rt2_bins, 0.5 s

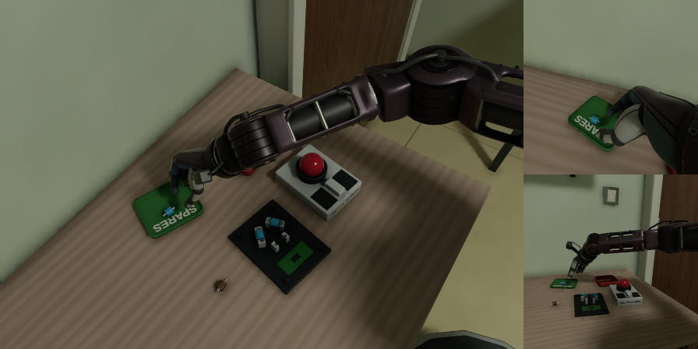R 706 -119 51, 23 40 -88, 86 -50 0, 13, tips 13 21 104, 13 58 106, 6 36 62, -8 34 55, -18 33 50. Base. Camera 430 203 664, 21 -54 -82, -95 -31 -4

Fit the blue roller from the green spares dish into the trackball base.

0 132 124 128 129 129 127 212 128 128 128 128 128 128 128 128 128 128 128 128 128 128 128 128 128 128
